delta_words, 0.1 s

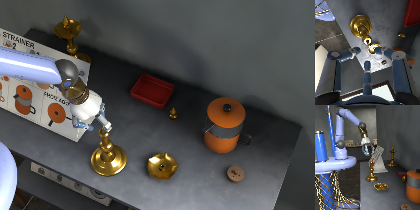R -180 1052 736, 23 97 8, 91 -25 33, 39, tips 0 -28 146, 24 14 146, -24 14 146. Base. Camera 1296, 0 79 61, 100 1 0

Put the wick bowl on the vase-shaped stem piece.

R right 33 down 5 near 11 cw 1 tipleft 1 open 2t500500500i500500500m500500500 B500500500
